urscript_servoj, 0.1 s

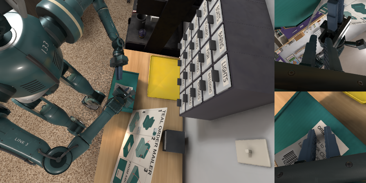R joints 75 4 -106 84 -92 24 1, 396 203 98, -1 75 -66, 96 -18 -21, 16. L joints -53 67 9 123 -16 30 7, 311 228 140, 52 -82 -22, 64 21 74, 14. Torso joints 366. Base. Camera 515 -86 917, -8 35 -93, 87 48 10
servoj([1.3055, 0.0715, -1.8513, 1.4578, -1.5979, 0.4183, 0.0101]) # right
rq_move(218) # right
servoj([-0.9199, 1.1746, 0.1635, 2.1391, -0.2794, 0.5149, 0.1307]) # left
rq_move(222) # left
set_torso([0.366])
set_base([0.000, 0.000, 0.0000])

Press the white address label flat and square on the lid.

servoj([1.3039, 0.0698, -1.8527, 1.4533, -1.5927, 0.4247, 0.0069]) # right
servoj([-0.9822, 1.1884, 0.2618, 2.1312, -0.3233, 0.5817, 0.0827]) # left
